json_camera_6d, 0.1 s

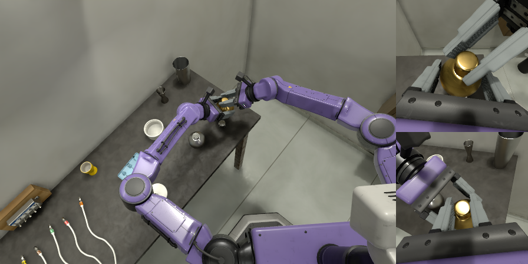R 106 -129 997, -72 11 69, 23 -90 38, 31. L 114 -109 1038, 72 -20 67, 57 72 -39, 77. Camera 1829, -11 -41 -91
{"right": {"position": [0.106, -0.129, 0.997], "rotation": [-0.658, -0.428, -0.619, 0.227, -0.897, 0.379], "gripper": 0.031}, "left": {"position": [0.114, -0.109, 1.038], "rotation": [0.401, -0.663, -0.632, 0.571, 0.721, -0.394], "gripper": 0.077}}

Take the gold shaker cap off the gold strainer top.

{"right": {"position": [0.105, -0.130, 0.994], "rotation": [-0.658, -0.428, -0.620, 0.227, -0.898, 0.378], "gripper": 0.000}, "left": {"position": [0.114, -0.109, 1.037], "rotation": [0.402, -0.662, -0.632, 0.570, 0.721, -0.393], "gripper": 0.067}}
